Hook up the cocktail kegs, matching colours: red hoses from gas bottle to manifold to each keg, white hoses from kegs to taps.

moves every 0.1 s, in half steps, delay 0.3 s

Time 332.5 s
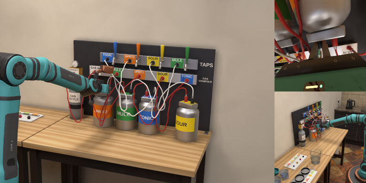C514 R462617761538524589408500539014

hold
hold
hold
R498496498
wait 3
R498496498500500500512
hold
hold
R495494489
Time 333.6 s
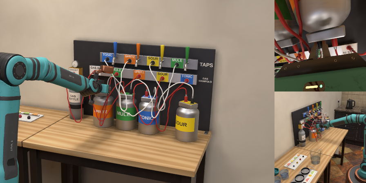C514 R462617761538523590408500539015

R489490474
R480482455
R472478438
R466468423504500499500
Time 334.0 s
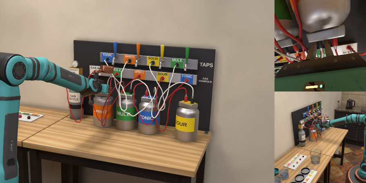C514 R462617760538523589408500539026

R463458414506502497500
R464442410511502495500
R464428410513502492500
R466416412515502492500
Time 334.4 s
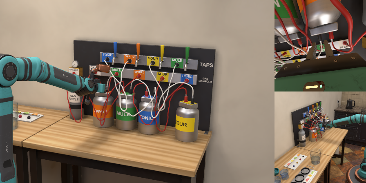C514 R457613749538522590408500539026

R467412417516502490500
R473420432515502492500
R479438449513502494500
R488460470509502495500
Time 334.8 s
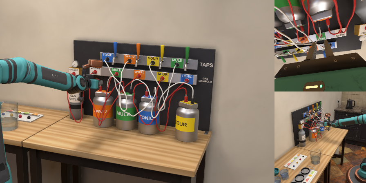C514 R451600733540513591409501540026

R494480485
hold
hold
hold
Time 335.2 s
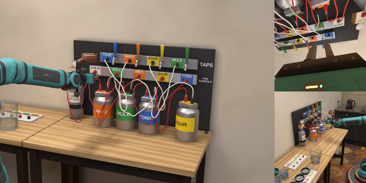C514 R447590724542504591409501542026

hold
hold
R501498496
hold
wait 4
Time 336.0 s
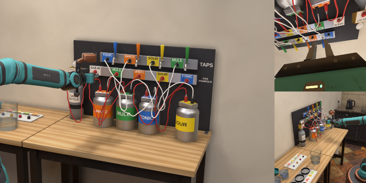C514 R447590724542504591409502542026

hold
hold
hold
hold
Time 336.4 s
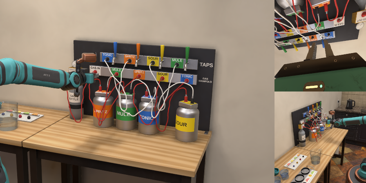C514 R447590724542504591409502542026

hold
hold
hold
hold
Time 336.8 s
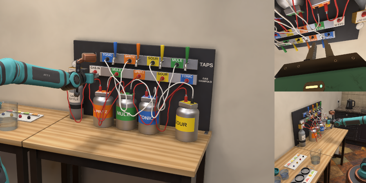C514 R447590724542504591409502542026

done
